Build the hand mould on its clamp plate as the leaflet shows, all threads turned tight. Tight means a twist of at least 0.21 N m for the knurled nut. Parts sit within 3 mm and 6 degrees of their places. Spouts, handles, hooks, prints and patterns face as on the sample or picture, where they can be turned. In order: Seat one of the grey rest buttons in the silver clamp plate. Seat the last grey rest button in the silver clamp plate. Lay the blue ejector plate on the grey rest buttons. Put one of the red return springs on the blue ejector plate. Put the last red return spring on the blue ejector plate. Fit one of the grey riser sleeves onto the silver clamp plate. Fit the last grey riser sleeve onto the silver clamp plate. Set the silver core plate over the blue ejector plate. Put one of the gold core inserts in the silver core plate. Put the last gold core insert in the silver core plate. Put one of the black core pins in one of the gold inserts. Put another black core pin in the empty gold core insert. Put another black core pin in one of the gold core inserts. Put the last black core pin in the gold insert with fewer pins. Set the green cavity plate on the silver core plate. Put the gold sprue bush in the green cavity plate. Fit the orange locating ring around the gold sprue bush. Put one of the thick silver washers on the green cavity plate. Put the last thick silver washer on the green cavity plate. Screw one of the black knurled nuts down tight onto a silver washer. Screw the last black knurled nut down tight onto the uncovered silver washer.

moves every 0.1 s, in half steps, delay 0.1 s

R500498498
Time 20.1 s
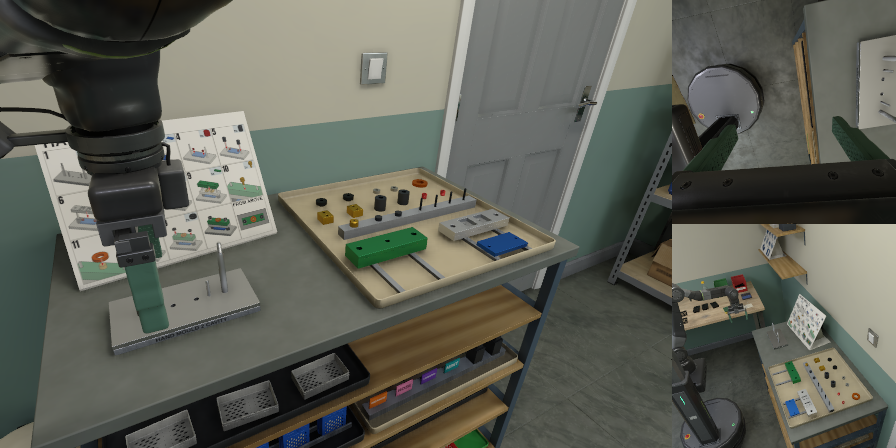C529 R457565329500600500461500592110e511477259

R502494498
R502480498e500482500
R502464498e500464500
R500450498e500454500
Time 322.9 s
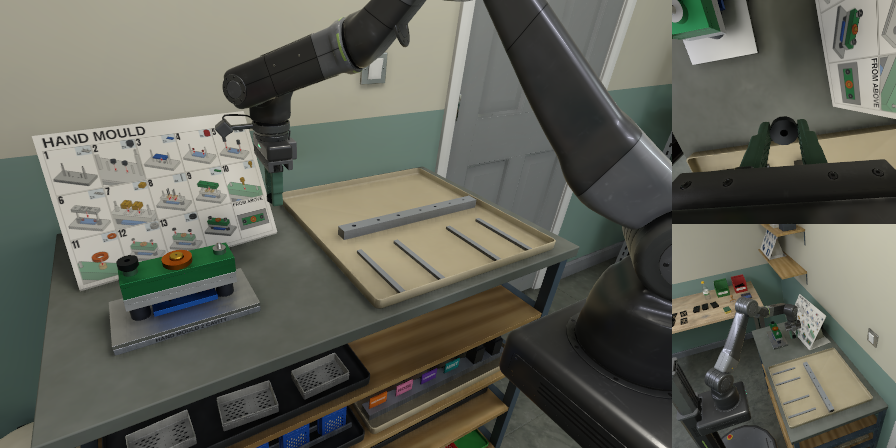C529 R470591433500600501456499590030e536488386

R460482420500464500500
R460482420500462500500
R460482420498462502500
R460484422498464502500
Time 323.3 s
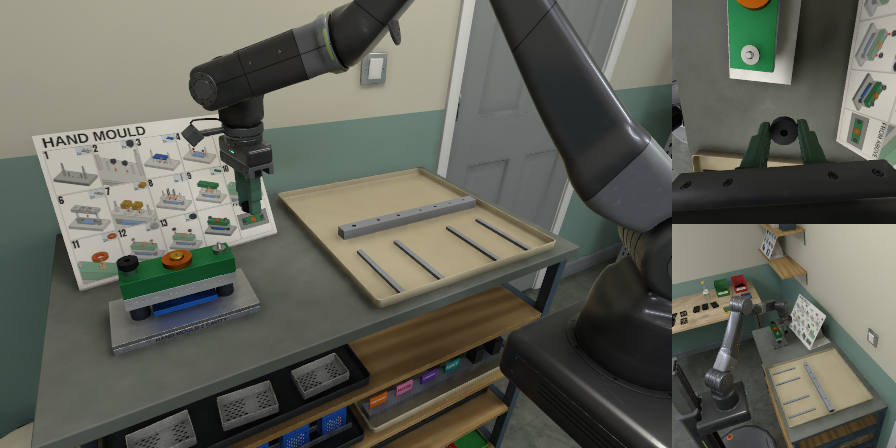C529 R461588417500600501433499575030e534487376

R462498426500466500500
R468514434500468500500
R480526458500480500500
R494530484
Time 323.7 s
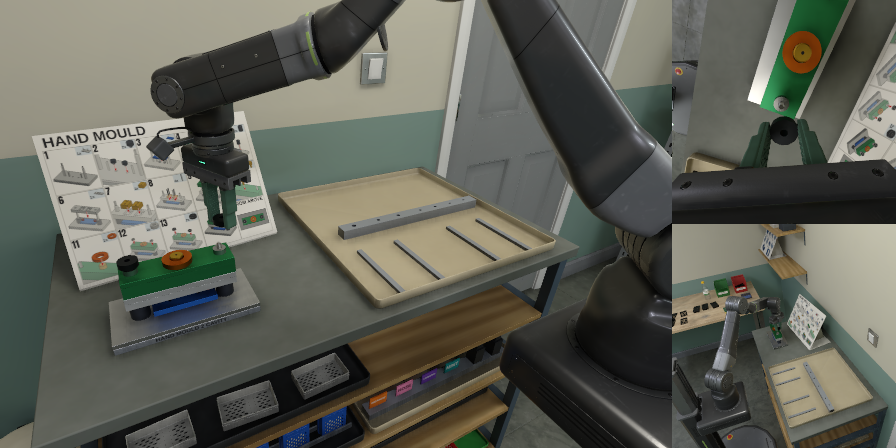C529 R452588401500600500417500555030e530489369

R502520498
R504506500
hold
hold
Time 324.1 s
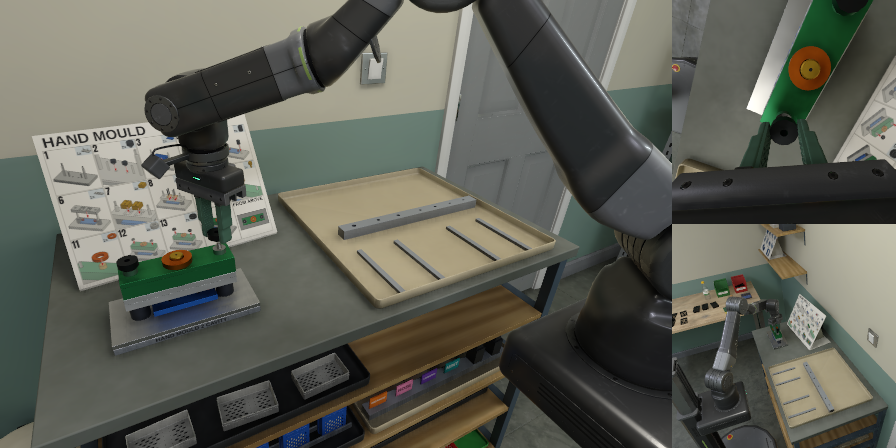C529 R451592399500600500415500553030e528491368

hold
hold
R504498500
hold
R504498500
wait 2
R502504500
R502512500
R502514500
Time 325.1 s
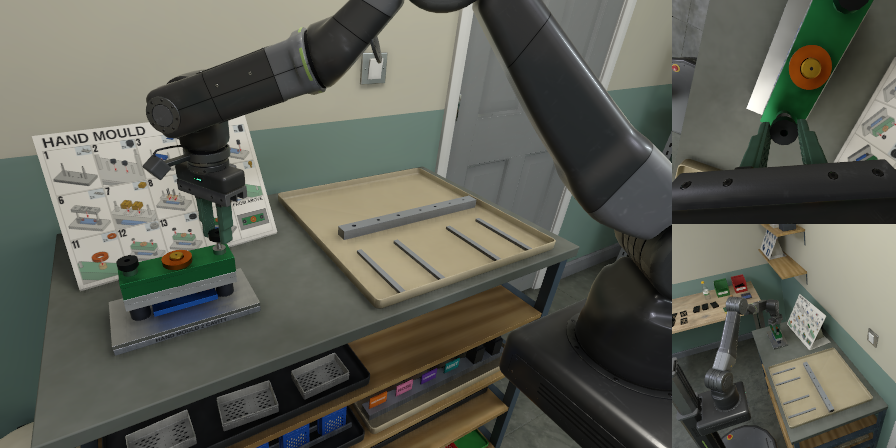C529 R452593399500600500415500553030e528491368

R502512500
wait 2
R504500500
hold
R504500500502512500500
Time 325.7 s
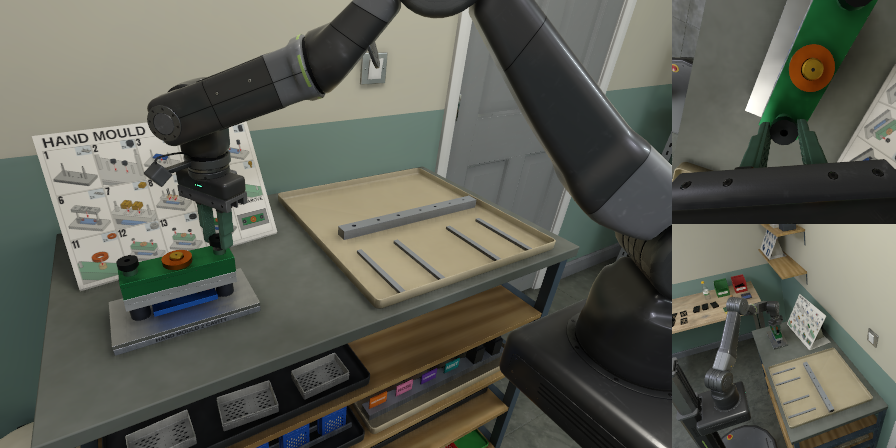C529 R452595399500600500415500553030e527492368

R504500500500538500500
R504500500500566500500
R504500500500592502500
R504500500500608502500
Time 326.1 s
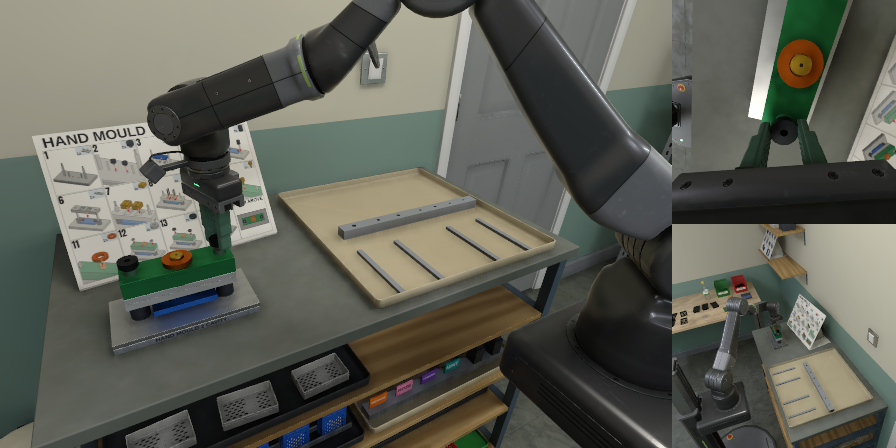C529 R452596399500600500431500573030e527492368

R504500500500614500500
R504500500500614500500
R504500500500614500500
R504500500500614500500
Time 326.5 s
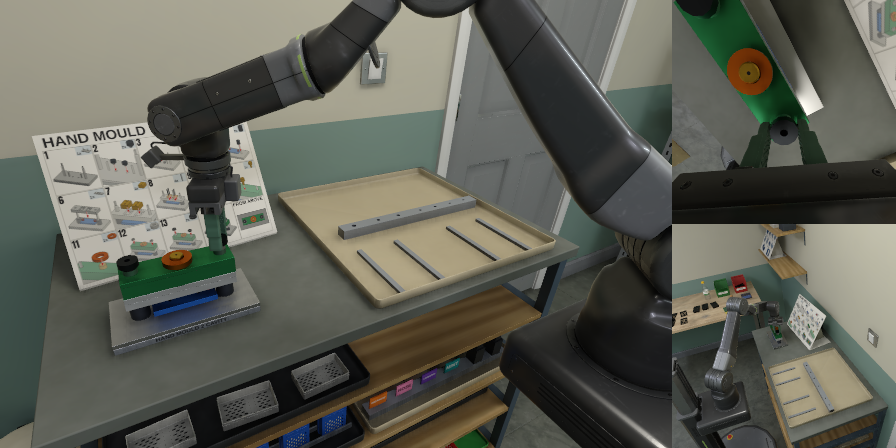C529 R452596399500600500505500600030e527492368

R504500500500614502500
R504500500500614502500
R504500500500614500500
R504500500500612500500
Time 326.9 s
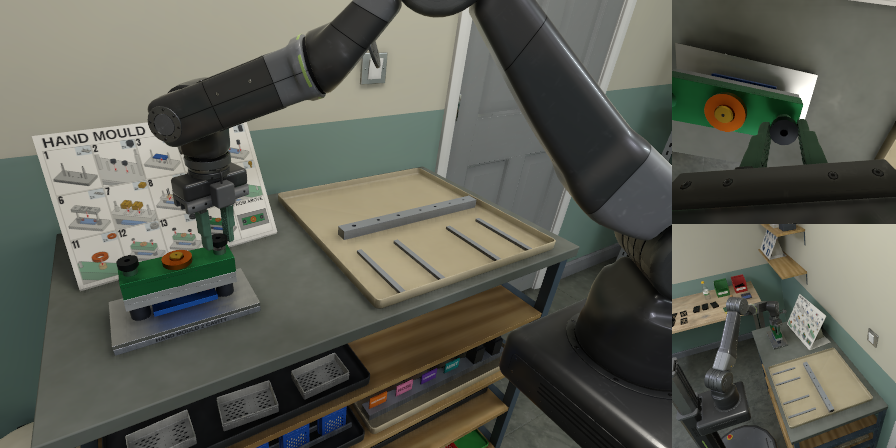C529 R452596399500600501577500564030e527492368

R504500500500612502500
R504500500500614502500
R504500500500614502500
R504500500500614502500
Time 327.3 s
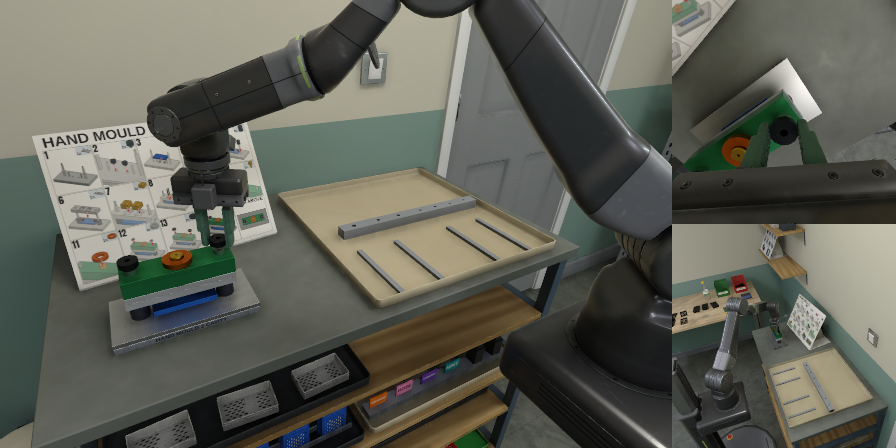C529 R452596399500600501599500487030e527492368

R504500500500614502500
R504500500500614502500
R504500500500614502500
R504500500500598502500
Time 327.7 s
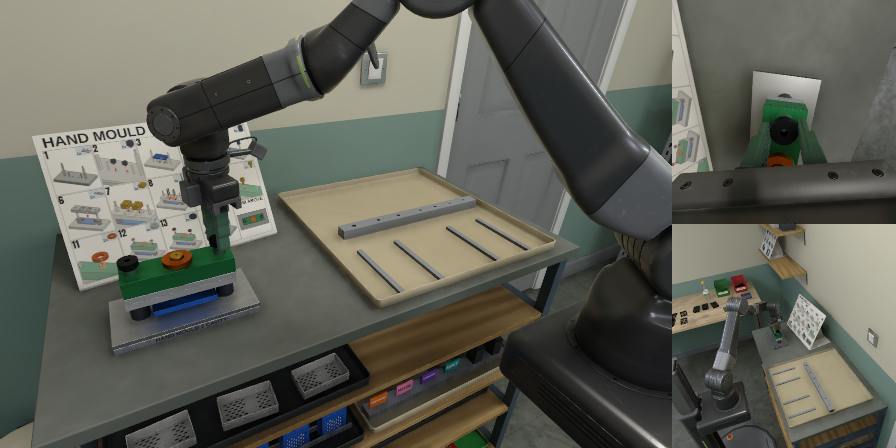C529 R452596399500600500557500418030e527492368

R504500500500568502500
R504500500502538500500
R504500500502516500500
hold
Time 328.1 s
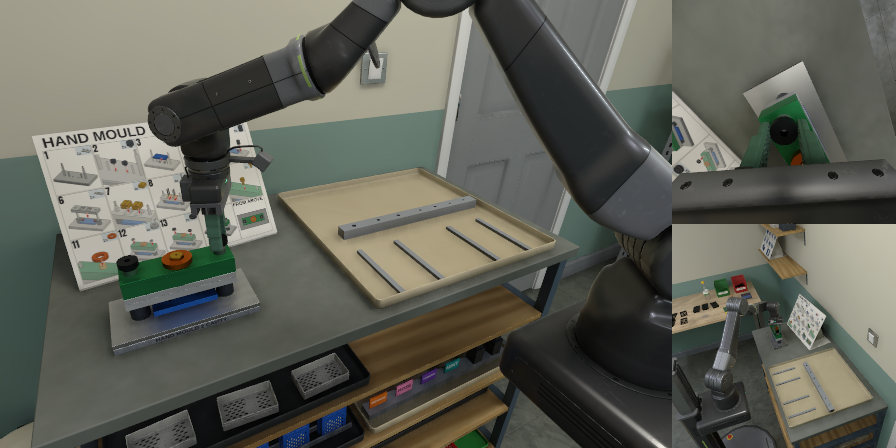C529 R451596399500600500508500400030e527492368

hold
R504500500500500500510
R504500500500500500509
hold
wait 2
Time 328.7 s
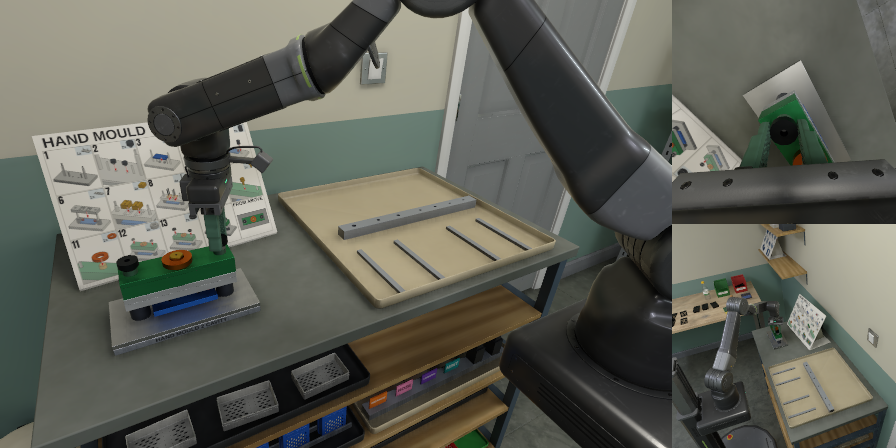C529 R451596399500600500505500400030e527492368

hold
R502498500500496500500
R502498498500474500500
R502498498500448500500
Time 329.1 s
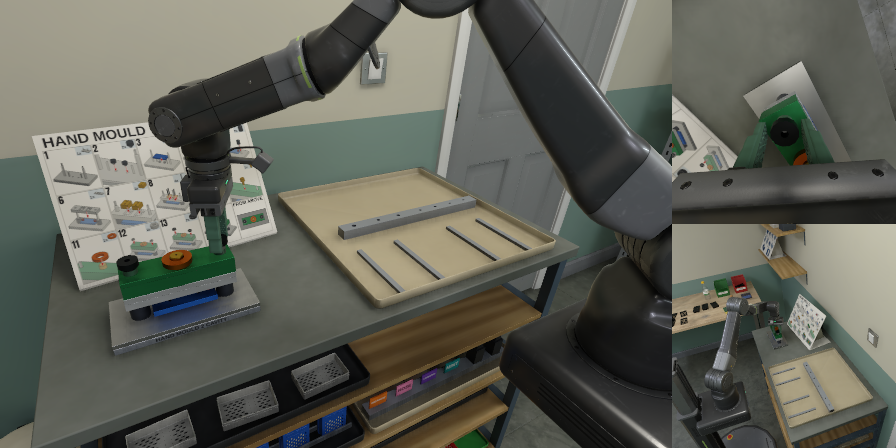C529 R452596399500600500507500400039e527492368

R502498498502420500500
R502498500502398500500
R504498500500388500500
R504498500500388500500
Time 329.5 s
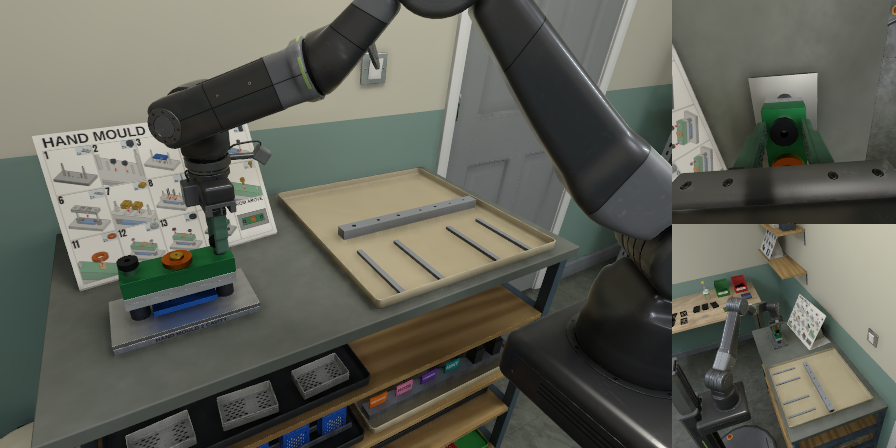C529 R452596399500600501557501418039e527492368

R502498500500388500500
R502498498500386498500
R502498498500386498500
R502498498500388500500
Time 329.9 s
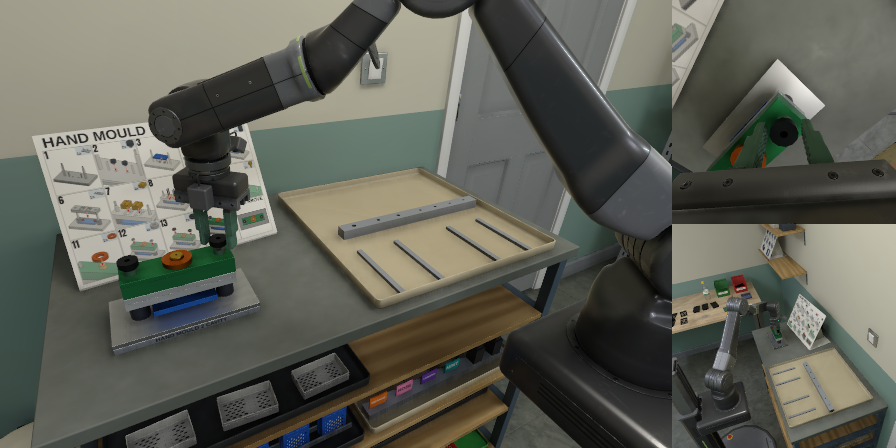C529 R452596399500600501599500487039e527492368

R504498500500388500500
R504496500500386500500
R502496500500386500500
R502498500500388500500
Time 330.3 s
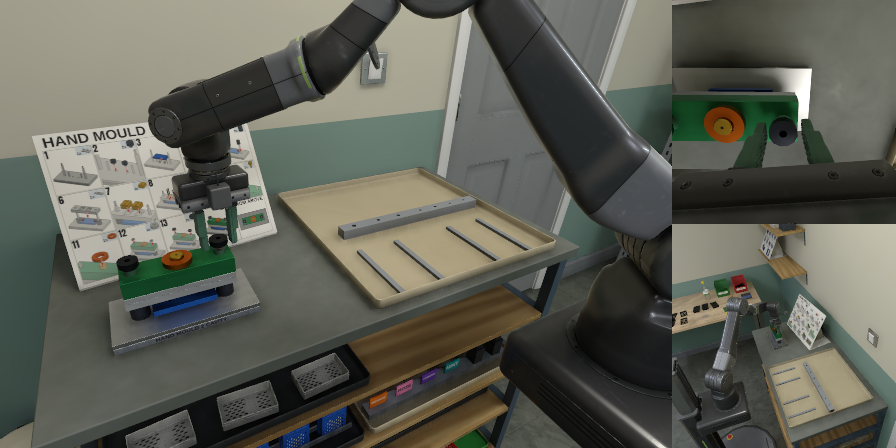C529 R452596399500600500577500564039e527492368

R504500500502388500500
R504498498502386500500
R502496498500386500500
R502498498500388498500
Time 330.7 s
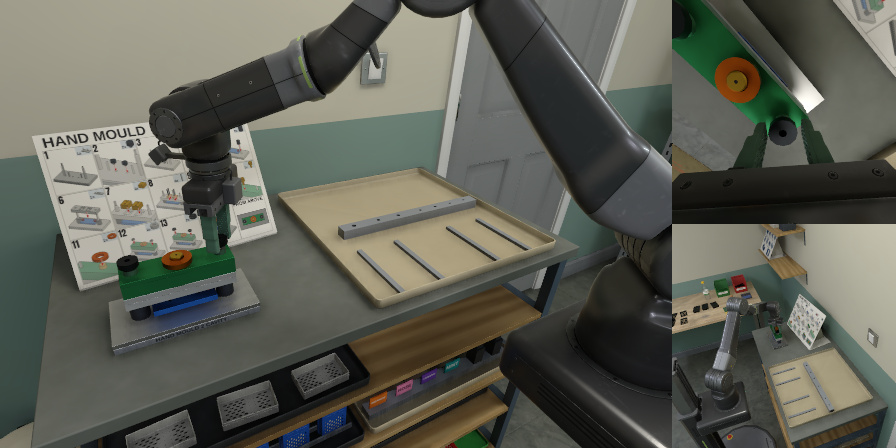C529 R452596399499600501505499600039e527492368

R502500500502388498500
R502498500502386500500
R504496500500386500500
R504496500500386500500
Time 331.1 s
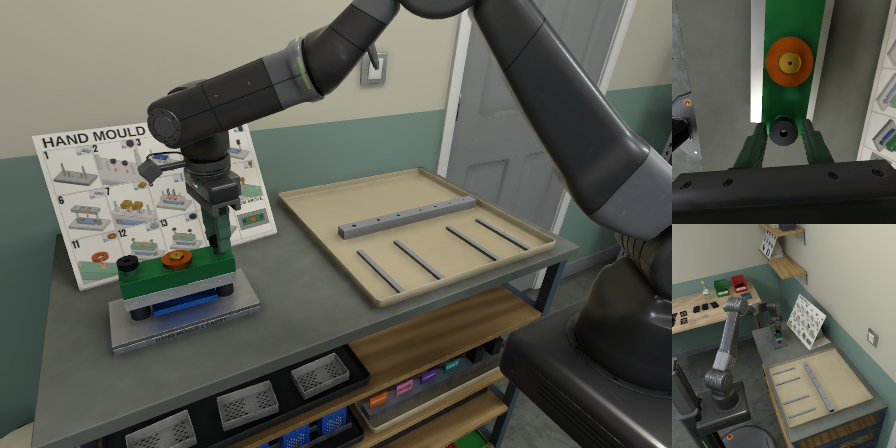C529 R452596399500600501430499571039e527492368

R502498498500388500500
R502498498500388500500
R502498498500386500500
R502498500502386500500
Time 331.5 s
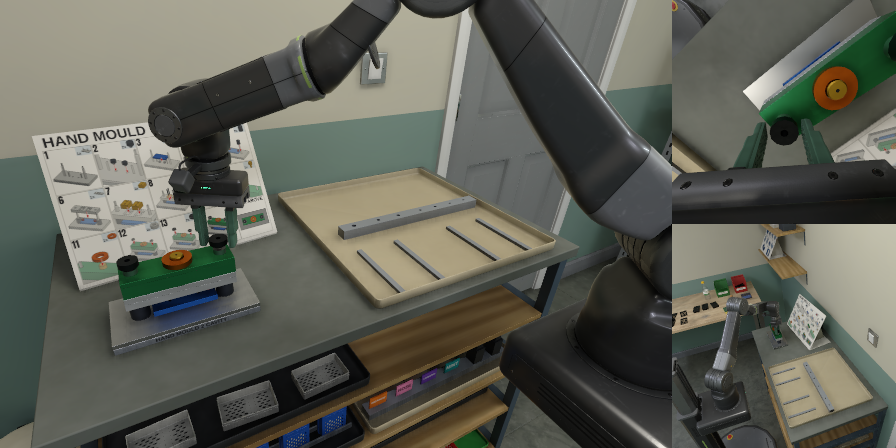C529 R452596399500600500400500496039e527492368

R504498500502388500500
R504498498500392500500
R502498500500416500500
R502498500500446500500
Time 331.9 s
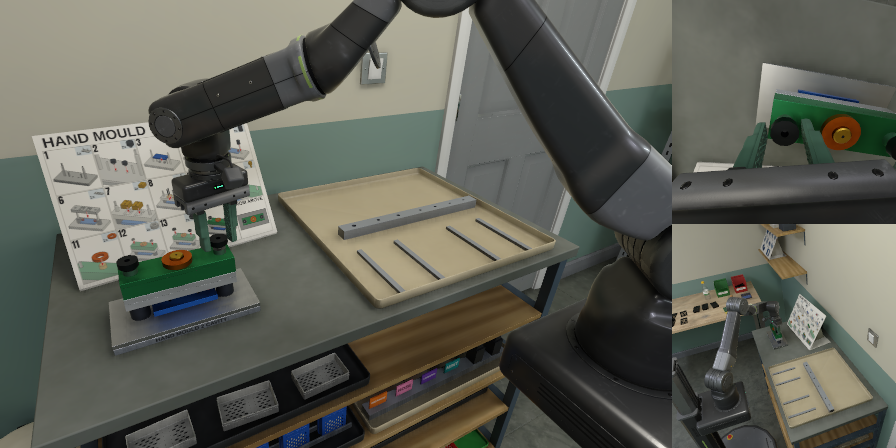C529 R452596399500600501434500425039e527492368

R502498500500474500500
hold
hold
R504498498500500500461
